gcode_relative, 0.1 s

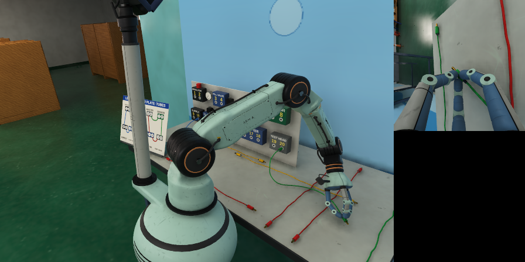R 415 -310 47, -49 -50 -71, 50 51 -70, 6, tips 0 -12 146, 10 3 145, -10 3 145. Base. Camera -413 -542 738, 57 71 -41, 76 -65 -7

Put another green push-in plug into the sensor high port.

G91 G1 X0.5 Y2.7 Z7.4 A-0.4 B0.5 C1.5 S0.0
